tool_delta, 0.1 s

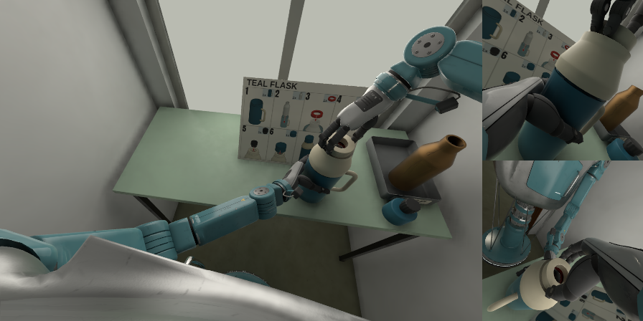R 248 379 311, 1 100 0, -95 1 -31, 58, tips 16 10 125, 25 83 126, 6 84 125. L 251 533 300, 95 31 -3, -3 0 -100, 96, tips 16 -2 126, 22 -117 115, 5 -115 122. Camera 643, 0 83 57, 100 0 0

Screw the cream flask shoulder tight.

R500499501500499553485t501526495i498486498m500484497 L497500500500499499488t498455496i500512505m498534503
